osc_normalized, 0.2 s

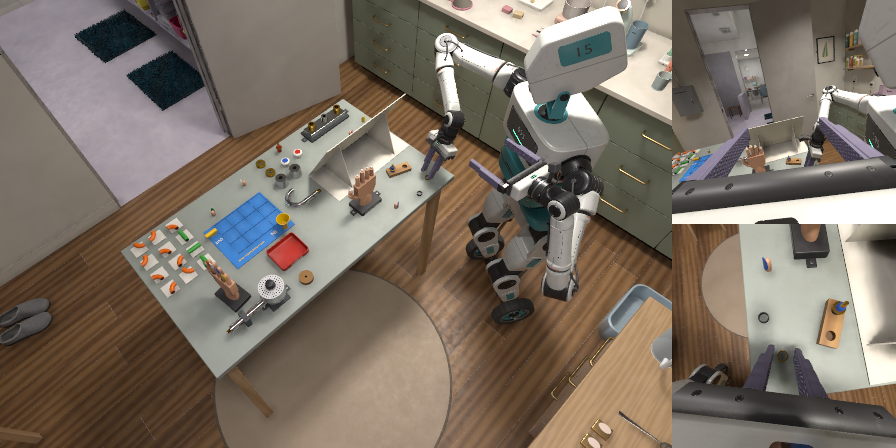R 385 -167 42, 33 10 -94, 30 -95 1, 36. L 326 146 472, 38 -92 -11, -92 -38 -2, 128. Base. Camera 871 992 1526, -4 -56 -83, -98 18 -7

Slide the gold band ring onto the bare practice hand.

[-0.002, 0.002, -0.027, 0.000, 0.000, 0.000, 0.44, 0.000, 0.000, 0.000, 0.000, 0.000, 0.000, -1.00, 0.000, 0.000, 0.000]
